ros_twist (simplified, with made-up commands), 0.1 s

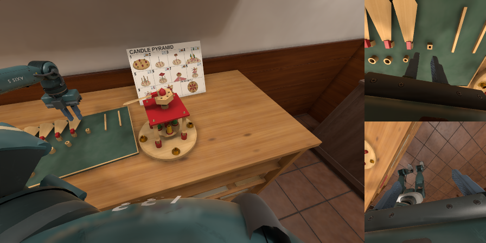R 387 -286 535, 0 0 -100, 0 -100 0, 110. L 345 636 110, -5 -3 -100, 56 -83 0, 26. Base. Head 23 46. Camera 104 31 555, 64 27 -72, 39 -92 0

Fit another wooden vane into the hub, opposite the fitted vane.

right_twist: {linear: {x: 0.000, y: 0.000, z: 0.000}, angular: {x: 0.00, y: 0.00, z: 0.00}}
right_gripper: {position: 0.110}
left_twist: {linear: {x: -0.081, y: 0.095, z: -0.099}, angular: {x: -0.02, y: 0.04, z: 0.52}}
left_gripper: {position: 0.026}
cmd_vel: {linear: {x: 0.000, y: 0.000}, angular: {z: 0.00}}
head: {pan: 0.00, tilt: 0.00}
